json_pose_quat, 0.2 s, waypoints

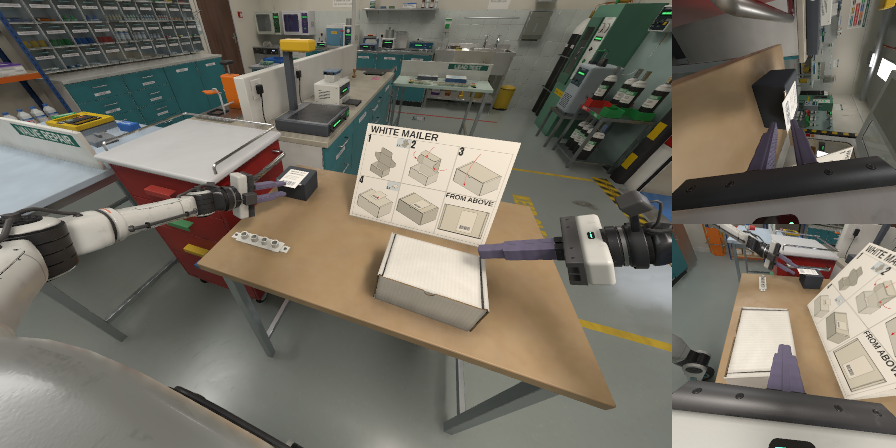R 563 -141 147, 15 80 -58, 98 -18 0, 0. L 690 453 80, 90 -31 -30, 32 2 95, 24. Base. Head 22 42. Camera 147 31 514, 69 28 -67, 38 -93 0
{"right": {"position": [0.563, -0.141, 0.147], "rotation": [0.295, -0.682, -0.568, -0.354], "gripper": 0.000}, "left": {"position": [0.690, 0.453, 0.080], "rotation": [0.502, 0.628, 0.506, 0.313], "gripper": 0.024}, "base": [0.000, 0.000, 0.000], "head": [0.386, 0.734]}

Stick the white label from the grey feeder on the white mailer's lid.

{"right": {"gripper": 0.003}, "left": {"position": [0.694, 0.454, 0.080], "rotation": [0.501, 0.629, 0.505, 0.314]}, "head": [0.384, 0.735]}
